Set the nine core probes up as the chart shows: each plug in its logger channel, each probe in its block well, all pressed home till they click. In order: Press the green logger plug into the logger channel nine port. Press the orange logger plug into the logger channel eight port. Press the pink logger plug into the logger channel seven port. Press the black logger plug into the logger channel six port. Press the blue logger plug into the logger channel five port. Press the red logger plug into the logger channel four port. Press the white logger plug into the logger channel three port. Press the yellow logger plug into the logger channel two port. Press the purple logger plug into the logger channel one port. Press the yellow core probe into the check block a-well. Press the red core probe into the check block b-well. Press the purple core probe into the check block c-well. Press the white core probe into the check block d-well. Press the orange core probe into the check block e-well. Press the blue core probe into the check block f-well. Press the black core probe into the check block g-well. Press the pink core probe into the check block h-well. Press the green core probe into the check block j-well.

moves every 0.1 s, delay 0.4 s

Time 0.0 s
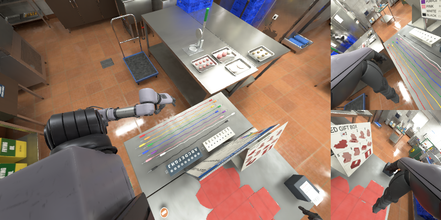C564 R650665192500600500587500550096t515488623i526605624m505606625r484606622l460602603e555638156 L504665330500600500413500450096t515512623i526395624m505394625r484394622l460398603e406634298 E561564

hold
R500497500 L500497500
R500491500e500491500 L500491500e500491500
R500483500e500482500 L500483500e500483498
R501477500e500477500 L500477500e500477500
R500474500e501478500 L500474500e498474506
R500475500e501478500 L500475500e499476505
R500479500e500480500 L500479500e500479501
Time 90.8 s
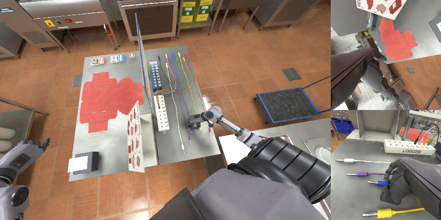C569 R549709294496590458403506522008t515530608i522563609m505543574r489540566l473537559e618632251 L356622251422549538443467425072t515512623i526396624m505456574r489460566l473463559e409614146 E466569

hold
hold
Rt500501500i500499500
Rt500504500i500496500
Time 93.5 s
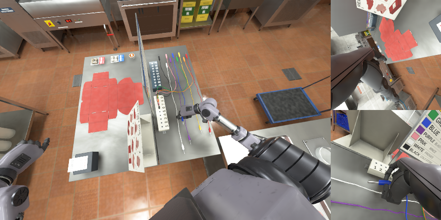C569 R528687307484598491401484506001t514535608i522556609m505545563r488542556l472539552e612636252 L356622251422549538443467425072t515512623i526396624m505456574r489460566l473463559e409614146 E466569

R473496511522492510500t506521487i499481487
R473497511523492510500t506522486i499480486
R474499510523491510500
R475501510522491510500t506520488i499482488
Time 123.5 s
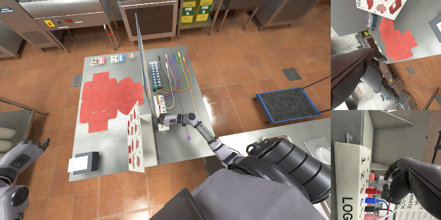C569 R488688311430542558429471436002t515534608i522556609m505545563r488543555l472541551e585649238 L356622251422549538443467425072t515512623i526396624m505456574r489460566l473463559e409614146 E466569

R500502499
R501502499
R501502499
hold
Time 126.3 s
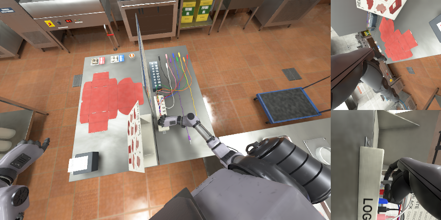C569 R489697311430542558429470436000t512536606i522557609m505545563r488543555l472541551e583649240 L356622251422549538443467425072t515512623i526396624m505456574r489460566l473463559e409614146 E466569

R500499500t504500499i500499498m500498507r500499505l500499504
R500499500t504494501i501505500m500500508r500497508l501498507
R500498500t504494502i501507501m500499508r500499506l500498507
R499495501t503494502i501506501r500499505
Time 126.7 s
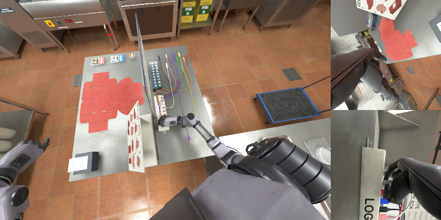C569 R489698310430542558429470436000t512536607i522557609m505545563r488543555l472540551e583649240 L356622251422549538443467425072t515512623i526396624m505456574r489460566l473463559e409614146 E466569

R499492501t500497501i500503501r500499503
R500494500t499499500m500500501r500499502
Rt499501500i500499500
R500500500
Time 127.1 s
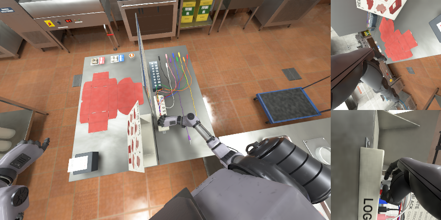C569 R489697310430542558429471436007t516531608i522562609m505544572r489541563l473538559e583649240 L356622251422549538443467425072t515512623i526396624m505456574r489460566l473463559e409614146 E466569

hold
hold
hold
Rt500503500i500496500
Rt500504500i499495500
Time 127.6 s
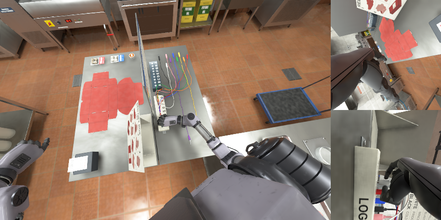C569 R489695311430542558429471436009t515529609i522563610m505543574r489540566l473537560e584649240 L356622251422549538443467425072t515512623i526396624m505456574r489460566l473463559e409614146 E466569

Rt500504500i499495500
Rt500503500i499495500
Rt501501498i500497498
Rt501507495i499492494m500500498r500500498l500500498
Rt502514492i499487490m500500497r500500497
Rt502515492i499486491m500500497l500500497
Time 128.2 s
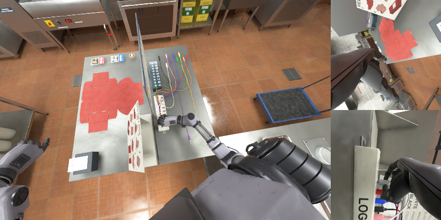C569 R489695311430542558429471436003t515533609i522559610m505543574r489540566l473537560e583649240 L356622251422549538443467425072t515512623i526396624m505456574r489460566l473463559e409614146 E466569

R501501499t503515493i499486492m500500497r500500497
R502502499m500500497r500500497l500500498
R503504499m500500497l500500498
R503505499t503515493i499486492m500500497r500500497l500500498
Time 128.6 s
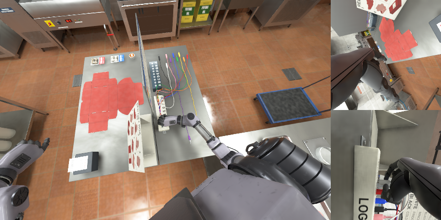C569 R488695311430542558429471436001t515534607i522557608m505543572r489540564l473537558e583649240 L356622251422549538443467425072t515512623i526396624m505456574r489460566l473463559e409614146 E466569

R503507499
R503508499m500500497r500501497l500501498
R503508500
R502508500
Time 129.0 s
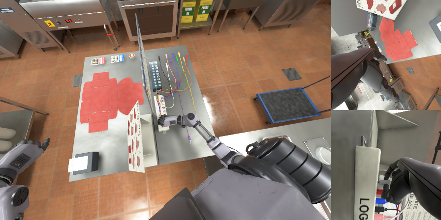C569 R489695311430542558429470436000t514535607i522556608m505543568r489540560l473537555e584649240 L356622251422549538443467425072t515512623i526396624m505456574r489460566l473463559e409614146 E466569

R502507500i499485491m500501498r500501499l500501498
hold
hold
R502502500t503507497i499492496
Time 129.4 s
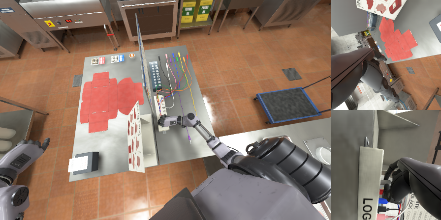C569 R489697311430542558429470436000t513536607i522557609m505543565r488541557l473538553e584649240 L356622251422549538443467425072t515512623i526396624m505456574r489460566l473463559e409614146 E466569

R501500500t501500500i500499500m500499501l500499501
R501499500t500499500i500501500
R502499499
R505497497t500499499i500500499
R510494495i500500499
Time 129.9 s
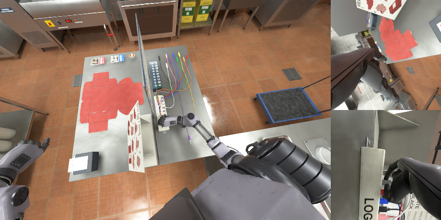C569 R489697311430542558429470436000t512536607i522557609m505544563r488542556l472539551e583649240 L356622251422549538443467425072t515512623i526396624m505456574r489460566l473463559e409614146 E466569

R519491492t500496500i500503500
R529489491498501499500t500497500
R540488491491503495500t501497501i500503500m500500505r500499504l500500503
R546486491483505491500t502498501i500502500m500500506r500499505l500499505
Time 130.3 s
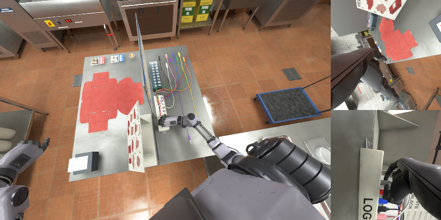C569 R490697310430542558429471436002t512535607i522559609m505543564r488542556l473538552e584649240 L356622251422549538443467425072t515512623i526396624m505456574r489460566l473463559e409614146 E466569

R544488493480507489500t502499501m500500506r500499505l500499505
R542491496478507489500t502499501m500500505r500499506l500500504
R539494498478507489500m500500504
R537495500479508488500
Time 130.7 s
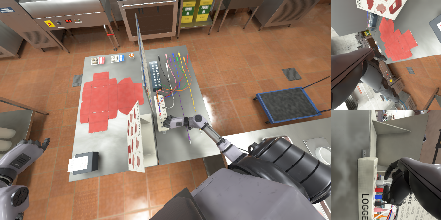C569 R499693307432545557428470437006t512532607i522561609m505543564r488542557l473538552e599644238 L356622251422549538443467425072t515512623i526396624m505456574r489460566l473463559e409614146 E466569

R534497500479508488500l500500501
R532499500478507489500
R533500502478507489500
R532501503478507488500
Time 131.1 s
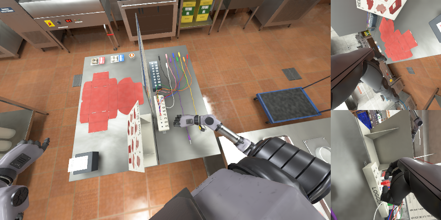C569 R519689304446571545418467454008t515530608i522563609m505543572r489540564l473538558e618632242 L356622251422549538443467425072t515512623i526396624m505456574r489460566l473463559e409614146 E466569

R531503502478507488500
R530504502478508488500
R530506503479507488500
R529508503479507488500
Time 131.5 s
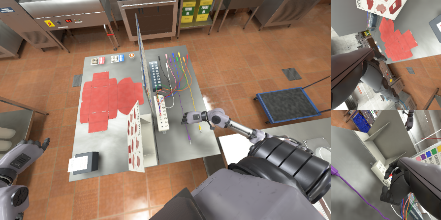C569 R536689304467592521407472476009t515530608i522563609m505543574r489540566l473538559e630619253 L356622251422549538443467425072t515512623i526396624m505456574r489460566l473463559e409614146 E466569

R527511503478507488500
R525513503479507489500
R519515502482506491500
R515516502486504492500
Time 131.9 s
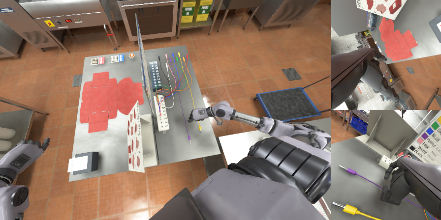C569 R550691304485599493401485493009t515530608i522563609m505543574r489540566l473538560e635608266 L356622251422549538443467425072t515512623i526396624m505456574r489460566l473463559e409614146 E466569

R509516501492502495500
R505514500497501498500
R503510500499500499500
R501505500
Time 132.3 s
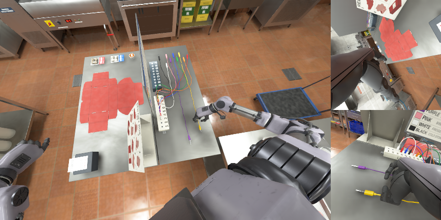C569 R561696305499593465400501506009t515530608i522563609m505543574r489540566l473538560e632611269 L356622251422549538443467425072t515512623i526396624m505456574r489460566l473463559e409614146 E466569

R500502500
hold
hold
hold
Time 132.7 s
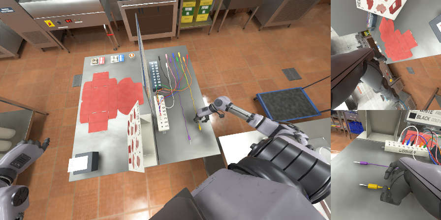C569 R564702304502590457400506508009t515530608i522563609m505543574r489540566l473538560e627619267 L356622251422549538443467425072t515512623i526396624m505456574r489460566l473463559e409614146 E466569

R500506490
R500513480
R501516479
R501514487
R501511495
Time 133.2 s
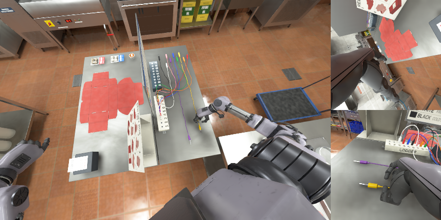C569 R564702305503590457400506507009t515530608i522563609m505543574r489540566l473538560e626619267 L356622251422549538443467425072t515512623i526396624m505456574r489460566l473463559e409614146 E466569

R500509498
R500507498
R501505499
hold
